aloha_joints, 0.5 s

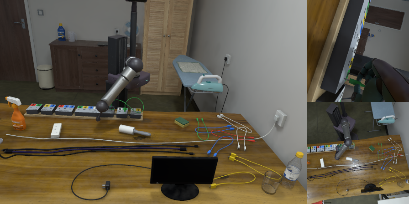R joints 47 75 -39 82 11 99 75, 119 -288 837, 10 89 -45, -99 13 5, 1, tips 18 34 106, 19 55 108, 7 46 62, -10 44 56, -22 41 51. Torso joints 686. Base. Camera 1215 -1425 1647, -49 76 -43, 82 57 7
[0.812, 1.316, -0.682, 1.439, 0.189, 1.734, 1.303, 0.01, 0.018, 0.034, 0.106, 0.019, 0.055, 0.108, 0.007, 0.046, 0.062, -0.010, 0.044, 0.056, -0.022, 0.041, 0.051, 0.686, 0.000, 0.000, 0.000]

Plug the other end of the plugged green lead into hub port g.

[0.817, 1.336, -0.675, 1.426, 0.199, 1.725, 1.309, 0.00, 0.018, 0.039, 0.104, 0.020, 0.049, 0.105, 0.007, 0.046, 0.062, -0.010, 0.044, 0.055, -0.022, 0.041, 0.051, 0.686, 0.000, 0.000, 0.000]
